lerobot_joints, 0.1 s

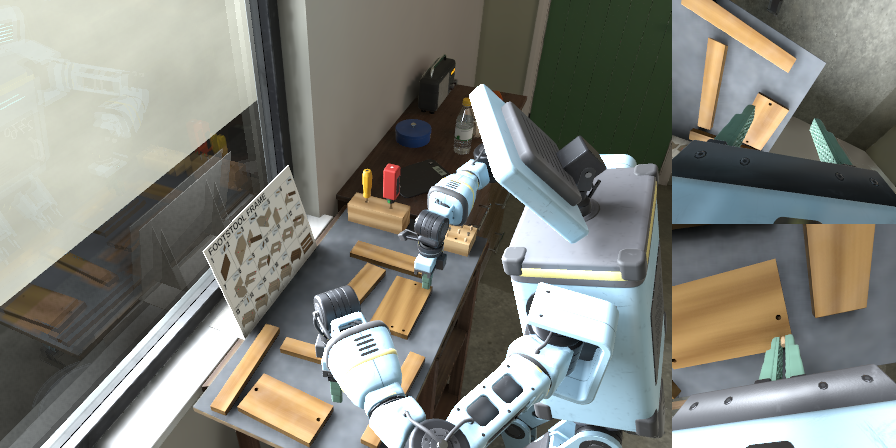R joints 93 36 -94 116 73 -83 80, 391 -129 885, 0 0 -100, 1 -100 0, 6. L joints 108 74 -79 114 95 -101 -124, 403 390 1070, 0 0 -100, -27 96 0, 78. Torso joints 471. Base. Camera 46 1059 2078, 37 -69 -62, -90 -44 -4
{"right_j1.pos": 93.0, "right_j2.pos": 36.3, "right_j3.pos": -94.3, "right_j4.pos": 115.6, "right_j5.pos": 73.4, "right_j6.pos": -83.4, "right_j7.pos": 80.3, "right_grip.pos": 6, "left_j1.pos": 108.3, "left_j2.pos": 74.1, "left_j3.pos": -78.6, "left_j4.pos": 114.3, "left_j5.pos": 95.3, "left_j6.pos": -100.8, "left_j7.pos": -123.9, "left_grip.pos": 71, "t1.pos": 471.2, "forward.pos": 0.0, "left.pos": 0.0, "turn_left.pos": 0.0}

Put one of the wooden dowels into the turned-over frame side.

{"right_j1.pos": 92.1, "right_j2.pos": 36.1, "right_j3.pos": -95.0, "right_j4.pos": 114.8, "right_j5.pos": 72.5, "right_j6.pos": -82.5, "right_j7.pos": 80.0, "right_grip.pos": 0, "left_j1.pos": 108.6, "left_j2.pos": 73.9, "left_j3.pos": -78.5, "left_j4.pos": 114.0, "left_j5.pos": 95.4, "left_j6.pos": -101.1, "left_j7.pos": -124.0, "left_grip.pos": 71, "t1.pos": 470.1, "forward.pos": 0.0, "left.pos": 0.1, "turn_left.pos": 0.0}
